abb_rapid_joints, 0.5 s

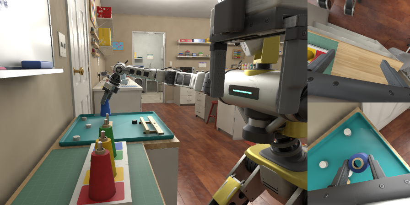R joints 103 81 -94 66 -101 73 17, 463 -662 113, 39 -26 -88, -54 -84 1, 44. L joints 138 57 -101 107 125 -110 55, 340 253 269, 0 0 -100, 0 100 0, 110. Torso joints 224. Base. Camera 535 459 304, -30 -94 -18, -95 31 0
T_ROB_R: MoveAbsJ [103.5,81.3,-93.5,66.0,-100.6,73.1,17.3], vmax, fine, tool0;
T_ROB_R: g_MoveTo 44.0;
T_ROB_L: MoveAbsJ [138.5,56.7,-100.9,107.4,125.0,-110.1,54.5], vmax, fine, tool0;
T_ROB_L: g_MoveTo 110.0;
Set_torso [224.3];
Set_base [0.0,0.0,0.0];

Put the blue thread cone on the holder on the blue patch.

T_ROB_R: MoveAbsJ [105.4,83.4,-87.7,86.9,-97.2,81.2,16.5], vmax, fine, tool0;
T_ROB_R: g_MoveTo 36.7;
